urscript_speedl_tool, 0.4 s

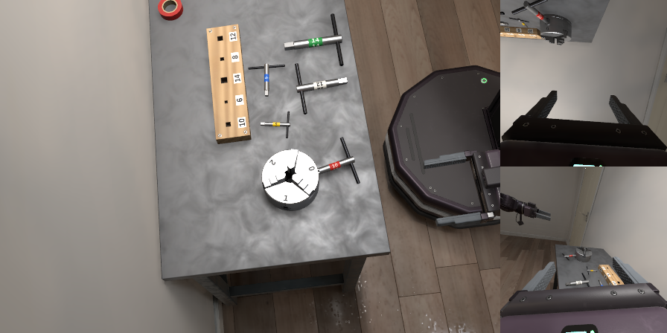R 106 1035 817, -27 16 -95, -92 -35 20, 110. L 223 1059 320, -99 9 -10, 10 -3 -99, 100. Camera 1284, -10 94 34, 99 11 0

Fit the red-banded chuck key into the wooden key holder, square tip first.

speedl(in_tool([-0.002, 0.000, 0.000, 0.00, 0.00, 0.00]), a=5) # right
rq_move(0) # right
speedl(in_tool([0.057, -0.119, 0.071, -0.04, 0.52, -0.20]), a=5) # left
rq_move(152) # left
